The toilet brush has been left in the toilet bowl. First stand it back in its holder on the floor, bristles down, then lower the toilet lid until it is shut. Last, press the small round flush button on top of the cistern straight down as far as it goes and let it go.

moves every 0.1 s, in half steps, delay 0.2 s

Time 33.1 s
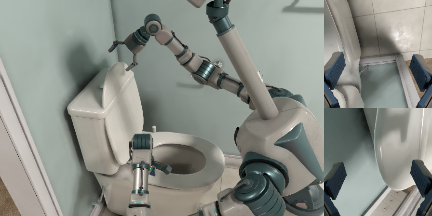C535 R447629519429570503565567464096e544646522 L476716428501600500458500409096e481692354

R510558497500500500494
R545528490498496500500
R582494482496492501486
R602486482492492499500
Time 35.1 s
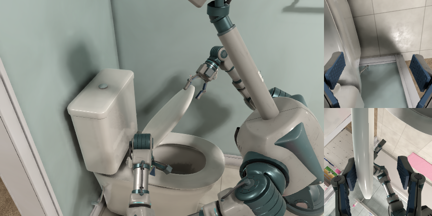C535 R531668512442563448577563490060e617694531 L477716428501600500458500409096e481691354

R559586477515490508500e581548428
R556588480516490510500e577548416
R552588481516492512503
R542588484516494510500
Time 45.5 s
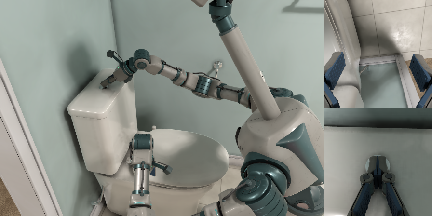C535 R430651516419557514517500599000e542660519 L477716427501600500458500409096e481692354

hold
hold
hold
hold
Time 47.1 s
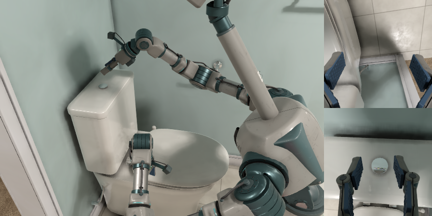C535 R438628514422561513517500599069e541645520 L476716428501600500458500409096e481691354

R554468484500500498510
R539480488
R525488492
hold
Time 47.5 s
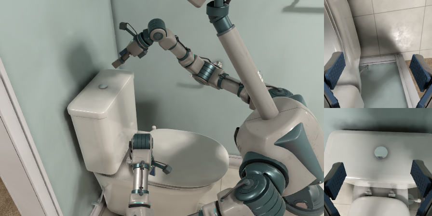C535 R450620511422561513517500599096e545643523 L476716428501600500458500409096e481691354

hold
hold
hold
hold
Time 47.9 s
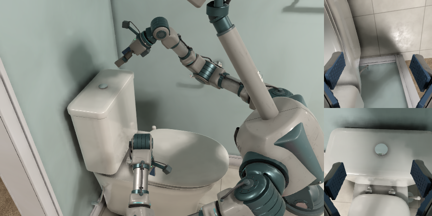C535 R451620511422561513517500599096e545643524 L476716428501600500458500409096e481691354

R502500498
hold
hold
hold
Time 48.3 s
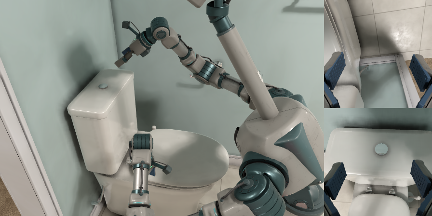C535 R451620511422561513517500599096e545643524 L476716428501600500458500409096e481691354

hold
hold
hold
hold
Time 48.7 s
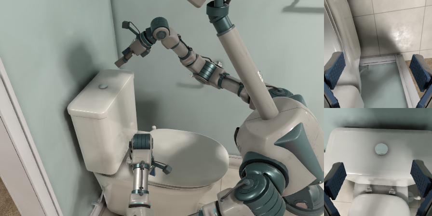C535 R451620511422561513517500599096e545643524 L476716428501600500458500409096e481691354

hold
hold
hold
hold
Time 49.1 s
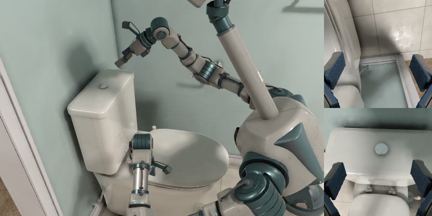C535 R451620511422561513517500599096e545643524 L476716428501600500458500409096e481691354

hold
hold
hold
hold
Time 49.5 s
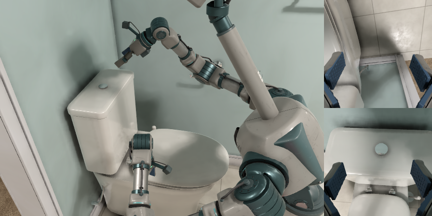C535 R451620511422561513517500599096e545643524 L476716428501600500458500409096e481691354

hold
hold
hold
hold
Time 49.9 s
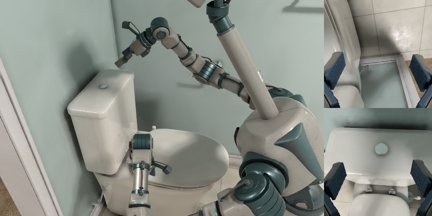C535 R451620511422561513517500599096e545643524 L476716428501600500458500409096e481691354

done
